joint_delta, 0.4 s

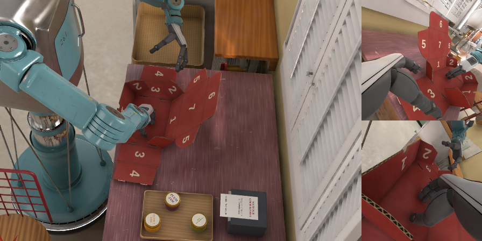R joints 79 26 -133 97 3 -13 58, 377 -61 788, 17 0 -99, 13 99 2, 40, tips 14 19 124, 21 74 125, 4 74 125. L joints 22 35 -26 63 111 -71 -20, 405 204 855, -48 -78 -41, -88 46 15, 96, tips 16 11 123, 21 -104 125, 4 -105 125. Torso joints 380. Base. Camera 513 -1057 2224, -1 59 -81, 99 11 6

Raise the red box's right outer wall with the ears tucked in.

R491501503491496501499501t502499500i501499500m500500500 L483492464533487559702500t500513493i500486492m500487493
